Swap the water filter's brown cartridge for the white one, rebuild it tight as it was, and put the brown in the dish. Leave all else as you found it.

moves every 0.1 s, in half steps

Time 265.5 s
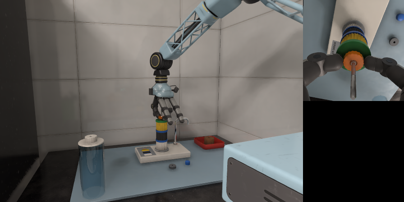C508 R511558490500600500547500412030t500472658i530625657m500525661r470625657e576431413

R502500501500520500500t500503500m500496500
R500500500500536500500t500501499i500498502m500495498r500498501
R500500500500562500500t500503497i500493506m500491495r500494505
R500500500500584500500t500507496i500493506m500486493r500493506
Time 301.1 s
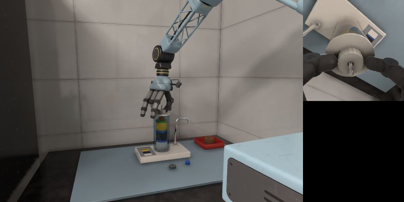C508 R511549489495600494436493423044t500462659i530602673m500530660r470601673e564424405

R501466498t500493505i500520488m500509501r500520488
R502440499t500497503i500516489m500503501r500518488
R502422492t500502500i500510492r500514490
R509426473500496500500t500504498i500506494r500508494
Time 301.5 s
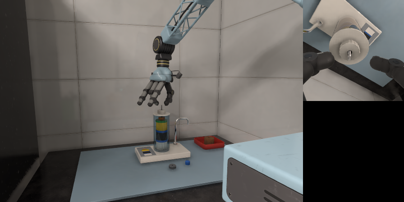C508 R511537488495600494437493423054t500458663i530621660m500536661r470622660e566419402

R518446449500490500500t500505496
R526480426501484498500i500504497r500502498
R531512415501480498500
R528550417501476498500e511466466
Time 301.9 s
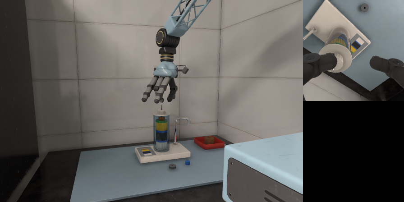C508 R516535473496600495446494416050t500463659i530624658m500536661r470624657e570409392

R526578424501474498500i500502498
R521598437502472499500
R516606448502470499500
R512610462502470499500
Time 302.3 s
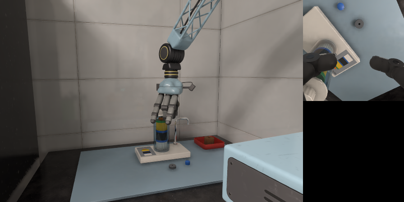C508 R520554461498600496464496407050t500462659i530625657m500536661r470624657e571408392

R508614469502470499500
R505616474504470499500
R504616476504470499500
R501612480504474499500
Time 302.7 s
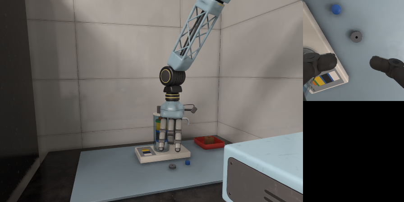C508 R521578456500600498484498401050t500462659i530625657m500535661r470624657e568417400

R500608484504480499500
R501584488
R500556492502496501500
R501524496
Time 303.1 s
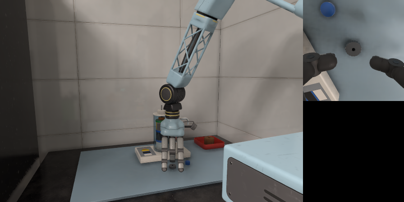C508 R521593454500600500491500400050t500462659i530625657m500535661r470624657e563426407

R502508499
hold
hold
R500520500t500502499m500498499
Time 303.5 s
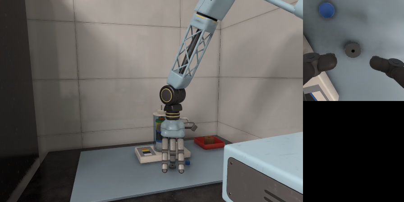C508 R521594454500600500491500400050t500462659i530625657m500535661r470625657e563427407

R502540501t500505499m500495499
R502552501t500508499m500491499
R501546502t500511499m500489499e483532516
R500528500t500508500m500495500e485520509
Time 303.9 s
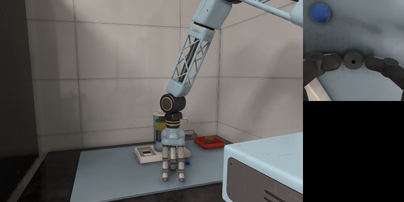C508 R522603454500600500491500400032t500471658i530625657m500526660r470624657e560433411

R498512499t500505500m500495500e493508502
R500500500t500498500m500499500e498500499
Rt500499499i500498502m500496498r500498502
Rt500500499i500493506m500495498r500493506
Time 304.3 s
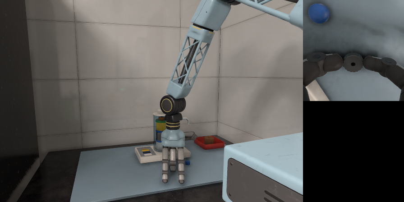C508 R522604454500600500491500400029t500471658i530624657m500524660r470624658e559434411

Rm500496498
Rt500503499i500492506m500496499r500492506
Rt500504499i500492506m500496499r500492506
R500496500i500492506r500492506
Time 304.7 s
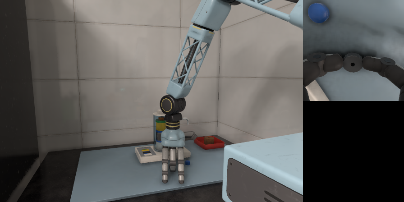C508 R522604454500600500491500400027t500472658i530617663m500523659r470617664e560434411

R500492500500500500500i500492506m500495499r500492506
R500480500t500504498i500492505m500494498r500492505
R499470502i500492505r500492505
R500474500t500505498i500492505m500493497r500492505
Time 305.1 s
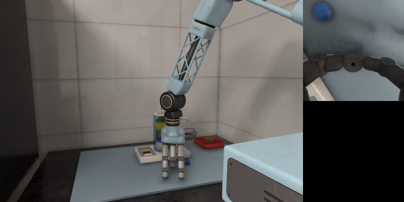C508 R522600454500600500491500400027t500473657i530608669m500523660r470608669e561431410

Ri500492505r500492505
Rt500504499i500492505r500492505
hold
R500500500
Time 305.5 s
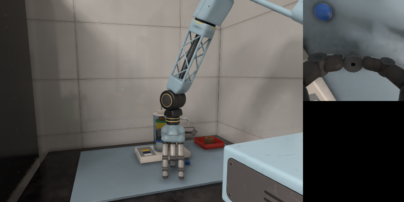C508 R522599454500600500491500400026t500473657i530599675m500523660r470599675e561430409

R500490500i500499500m500492497r500499500
R500476500t500505498
R500446500500498500500
R501416502500494500500i500498501r500498501
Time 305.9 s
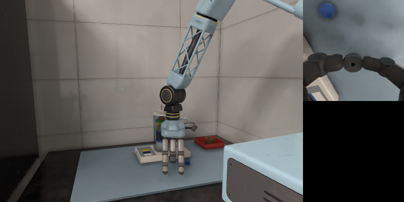C508 R521592454500600500492500400026t500473657i530598675m500523660r470598675e563427408

R501392504500488500500
R502382509500482500500e540434453
R501382513500478500500
R498382516498476499500
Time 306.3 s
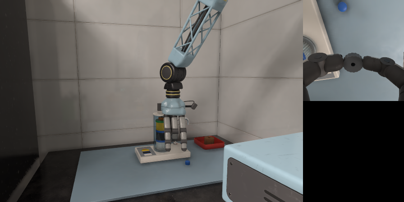C508 R522571456500600501503501400026t500473657i530596676m500523660r470596676e571414398

R497384520498476499500
R493384525498474499500
R489386532500474500500
R489390543500474500500
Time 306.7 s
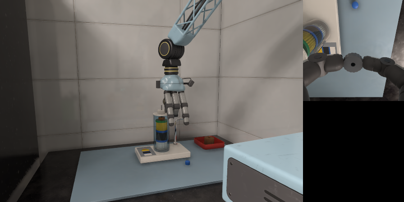C508 R520545461500600500522500403026t500473657i530596676m500523660r470596676e578406391

R486396554500476500500
R483402564498476499500
R478420575498478499500
R475444586500478500500
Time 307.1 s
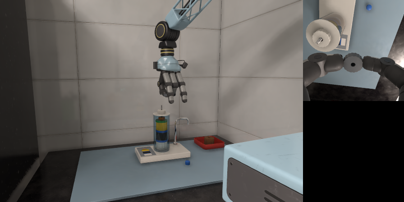C508 R517528472500600500536500407026t500473657i530596676m500523660r470596676e581406391

R474478590500480500500
R473514586500484500500
R479538565
R488546538502496501500
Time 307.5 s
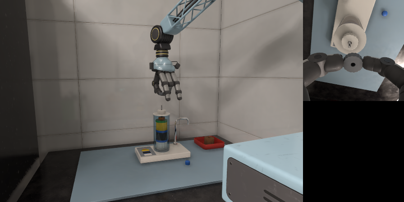C508 R512529489501600499546499411026t500473657i530596676m500523660r470596676e577418402

R496534514
hold
R500504500
hold
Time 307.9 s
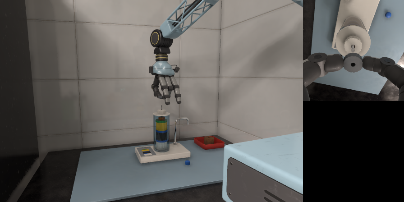C508 R512532490500600500547500412026t500473657i530596676m500523660r470596676e576420404

hold
R500502500
R502508501
R502512501
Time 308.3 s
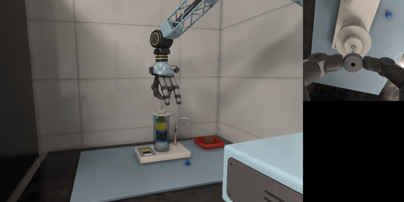C508 R512533490500600500547500412026t500473657i530596676m500523660r470596676e576420405

R502512501
R500512500
R500512500
R500514500
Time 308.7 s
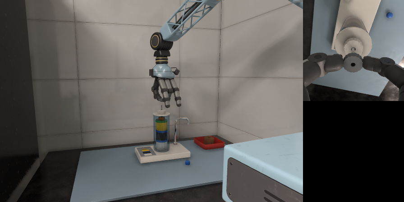C508 R512536490500600500547500412026t500473657i530596676m500523660r470596676e576421405

R502512501
R500512500
R500510500
R500512500
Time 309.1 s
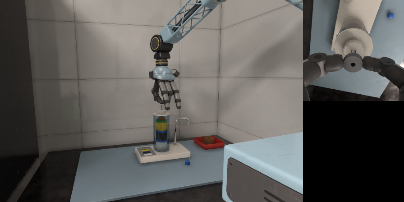C508 R512538490500600500547500412026t500473657i530596676m500523660r470596676e576422406

R502512501
R500512500
R500512500
R500512500
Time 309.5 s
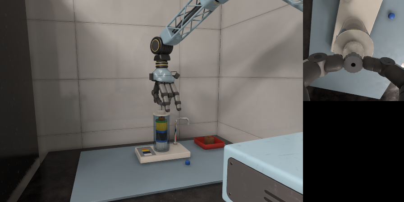C508 R512541490500600500547500412026t500473657i530596676m500523660r470596676e576423407

R500498500
hold
hold
hold
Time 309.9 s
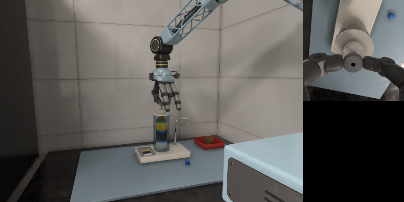C508 R512540490500600500547500412026t500474657i530596676m500523660r470596676e576423407

hold
hold
hold
R500506500
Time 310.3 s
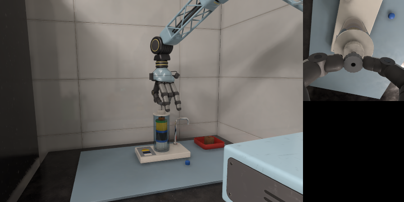C508 R512540490500600500547500412026t500474657i530596676m500523660r470596676e576423407

R501510498
R501514498
R500512500
R500512500
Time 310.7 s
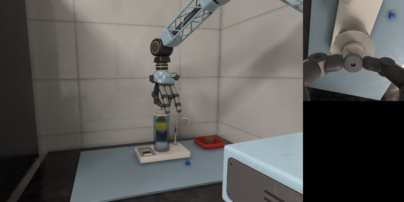C508 R512543490500600500547500412026t500474657i530596676m500523660r470596676e576424407

R500512500
R500512500
R500512500
R500508500
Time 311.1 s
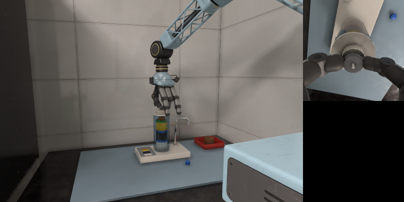C508 R512545490500600500547500412026t500474657i530596676m500523660r470596676e576425408

hold
R500500500
hold
hold
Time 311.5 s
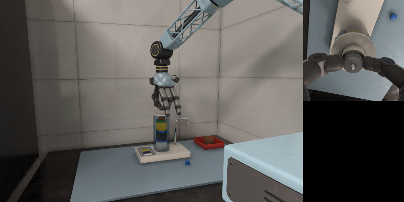C508 R512545490500600500547500412026t500474657i530596676m500522660r470596676e575425408

R500500500499510502500m500490496
R500500500499526502500t500508497m500486493r500500499
R500500500500556500500
R500500500500584500500t500509497m500485493r500499500
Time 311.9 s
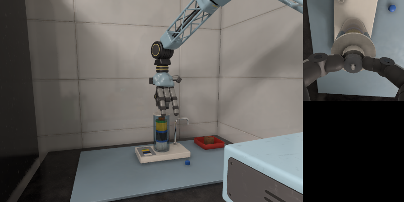C508 R512545490500600500522500403025t500474657i530596676m500522659r470595676e574424408

R498500499500598500500i500499500
R499500502500602500500
R499500502500602500500
R499500502501602498500
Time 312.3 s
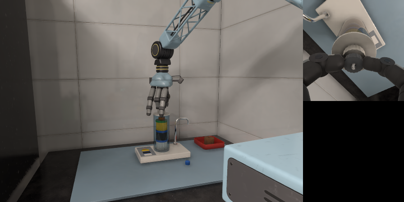C508 R512545490499600500454500411025t500475657i530595676m500523659r470595676e567421404

R499502504501600498500
R499502504500600500500
R501500504500602500500
R501500504500602500500
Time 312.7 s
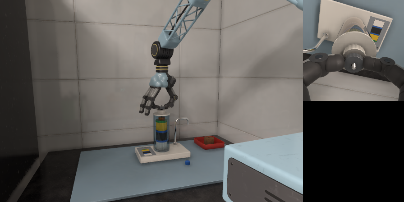C508 R512545490499600500411500454025t500475657i530595676m500523659r470595676e560420401

R500502506501602498500
R501502504500600500500
R503502505500600500500
R503502505500602500500
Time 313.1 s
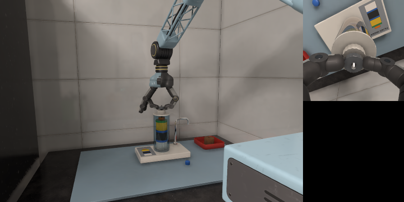C508 R511545490500600501405500531025t500475657i530595676m500523659r470595676e553419397

R503502505498602499500e454506486
R503502505498602499500
R505502505500600500500
R505502505501600498500
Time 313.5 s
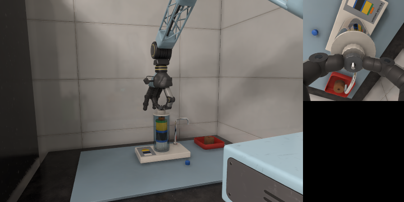C508 R511545490500600500447500585024t500474658i530595676m500522659r470595676e544420394

R505502503500602500500
R505502503498602499500
R506502502500602500500
R506502502500602500500
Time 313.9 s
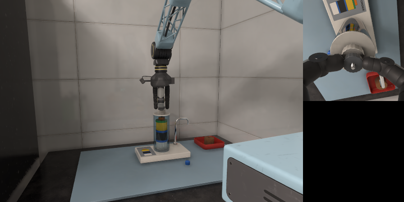C508 R511545490500600500515500599025t500474658i530595676m500522659r470595676e537421391

R506502502500602500500
R506502500498600499500
R506502500498600499500t500507497m500486494
R504502499500602500500
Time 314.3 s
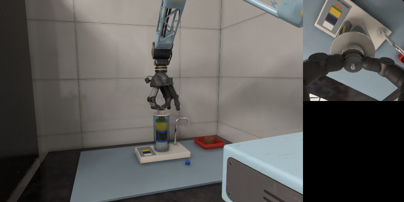C508 R511545491500600499575500566025t500474658i530595676m500522659r470595676e530424389

R505502497500602500500
R503502497500600500500e459518483
R503502497500600500500
R501502496501592498500
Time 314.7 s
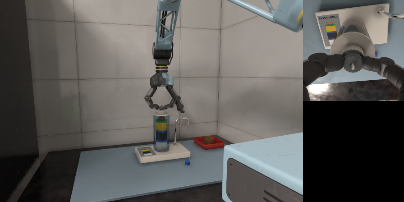C508 R512545491499600500600501501025t500474658i530595676m500522659r470595676e523427386

R501502496500558500500
R499502498500524500500
hold
hold
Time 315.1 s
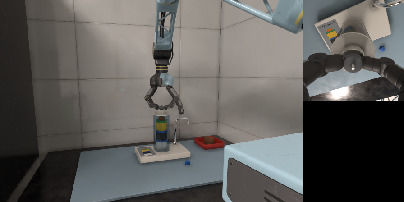C508 R512545491500600500599501483025t500474658i530595676m500522659r470595676e520428385

Rm500488495
R499502498498496499500t500504499m500494498
R499502496498494499500t500499500m500499500
R499502496500494500500m500500499
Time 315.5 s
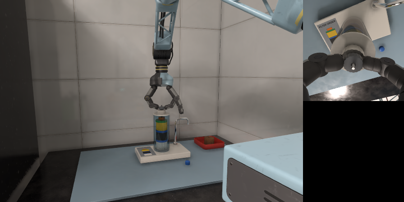C508 R512545491500600499599500485027t500473658i530595676m500523660r470595676e520429385

R499502496500490500500t500499500m500500499
R499502498500478500500t500499500m500501500
R500502500500464500500t500498500m500501500
R500500500500438500500t500496500m500503500
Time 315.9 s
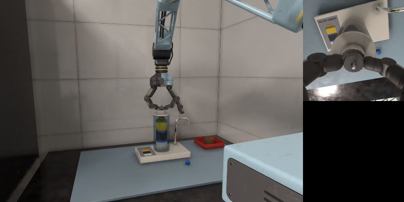C508 R511546490500600500600500503030t500472658i530595676m500525660r470595676e521428386

R500500500500416500500m500503500
R500500500500402500500
R502500501500400500500t500499500
R501498498500400500500i500511494m500501500r500511494
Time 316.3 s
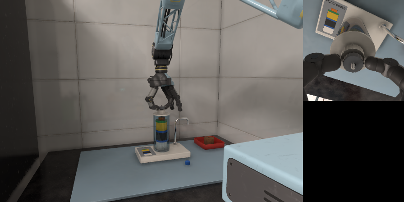C508 R511546490500600500581500558035t500469658i530595676m500527660r470595676e528425388

R500498500500400500500i500517491r500517491
R502500501500402500500i500517490r500517490
R502500501499402502500i500516489r500516490e532490513
R501500498499402502500i500514489r500514490
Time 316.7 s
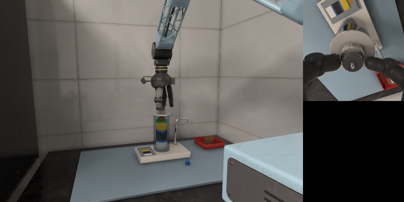C508 R512546490500600500517500599036t500469658i530615664m500528660r470616664e535422391

R500500500500400500500r500511492
R500500500500400500500i500507495r500506495
R501500502500400500500
R502498501500402500500r500502498
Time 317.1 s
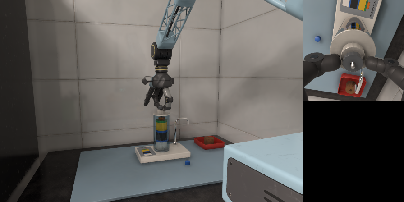C508 R512546490500600500450500586036t500469658i530625657m500528660r470624658e542420394

R500498500500402500500
R501498498500402500500
R500500500500400500500r500502498
R500500500500400500500
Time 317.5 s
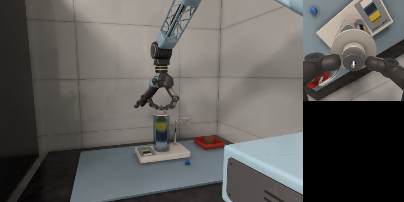C508 R512545490500600501406500534036t500469658i530624657m500528660r470622659e550419396

R500500500500402500500
R502500501500402500500r500503497
R502500501500402500500
R500500500498402499500
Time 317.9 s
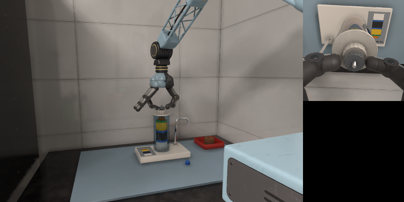C508 R512546490500600501406500466036t500469658i530624657m500528660r470622659e557420400

R501500498498402499500
R501500498500400500500
R501500498499400502500e532504513
R500500500499402502500
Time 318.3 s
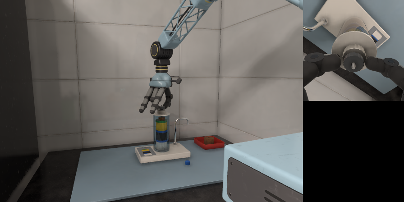C508 R512546490500600500442500418036t500469658i530624657m500528660r470622659e564421403

R500500500500402500500
R500500500500400500500
R500498500500400500500
R500500500500402500500
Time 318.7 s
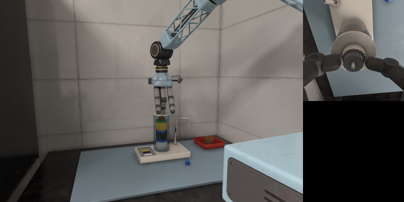C508 R512545490500600500517500401036t500469658i530624657m500528660r470622659e571423406

R500500500500410500500
R500500500500444500500
R500500500
R499500498499498502500
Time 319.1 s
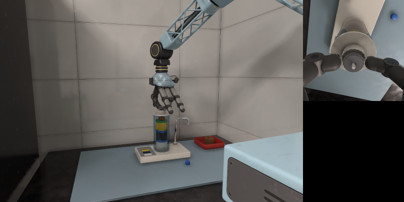C508 R512546490500600500549500413036t500469658i530624657m500528660r470622659e576425408

hold
hold
Rt500501500r500503498
R500498500501502498500t500504500m500497500
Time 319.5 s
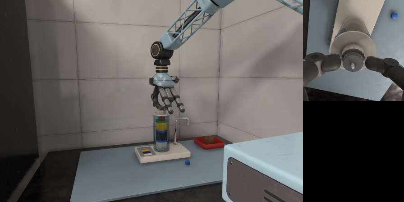C508 R512546490499600500548500412036t500469658i530624657m500528660r470623658e576425408

R500498500501504498500t500505500m500495500
R500500500500506500500
R500500500500508500500t500500501m500496500
R500500500500520500500t500501499i500499501m500496498r500498502
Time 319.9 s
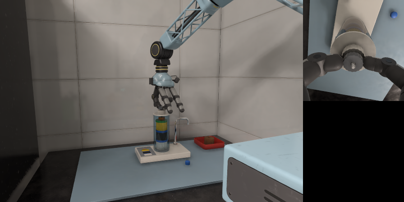C508 R512545490500600500544500410029t500472658i530624657m500524660r470624657e575425408

R500500500500536500500t500505498i500495504m500491496r500493506
R500500500500562500500t500508496i500492506m500487494
R500500500500584500500i500493506r500492506
R500500500500598500500t500509496i500492506m500486494r500492506
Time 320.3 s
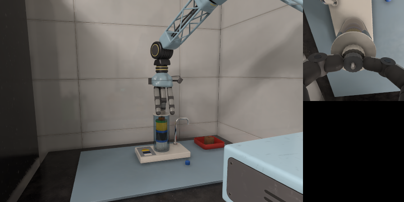C508 R512546490500600500507500400027t500473657i530618663m500523659r470618663e572423406

R499498502500600500500i500492506r500492506
R499498502500600500500i500492506r500492505
R499498502500600500500t500508497i500492505r500492505
R499500502500600500500i500492505r500492505
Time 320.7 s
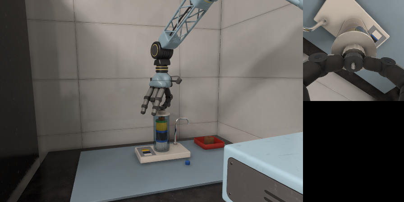C508 R512546490499600500434500425026t500474657i530607670m500523659r470607670e565421403

R499500502501600498500i500496503r500492505
R499500502501600498500i500495503r500492505
R501500502500598500500i500497501r500494503
R501498502500598500500i500502498
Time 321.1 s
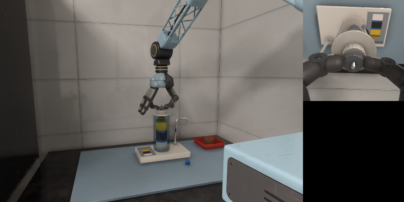C508 R512546490500600500403500476026t500474657i530600675m500523659r470599675e557420400

R501500502500600500500
R501500502500600500500r500498501
R501500502500600500500
R501500502498600499500e457504484
